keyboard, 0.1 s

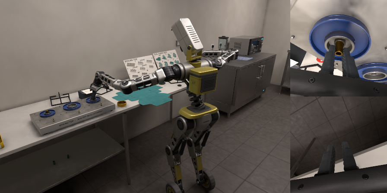R 479 542 1838, -1 100 0, -89 -1 -46, 16. L -447 609 1525, -40 91 9, -21 0 -98, 15. Base. Camera 702, -1 37 93, 100 3 0

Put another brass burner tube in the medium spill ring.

L> z15
